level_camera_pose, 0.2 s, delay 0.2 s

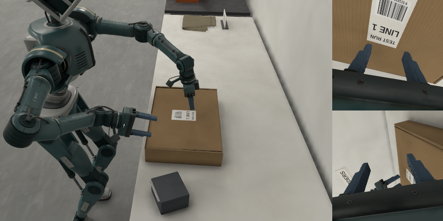R -51 800 930, 95 29 8, -29 96 -4, 72. L 128 868 1179, 19 98 -3, 2 3 100, 60. Base. Camera 1811, 1 61 79, 100 -1 0
R487700483595529508471596496072 L532717545519598497502503600060 B500500500

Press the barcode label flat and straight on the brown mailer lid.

R487699478596527507474596496078 L527710550521598493496507600068
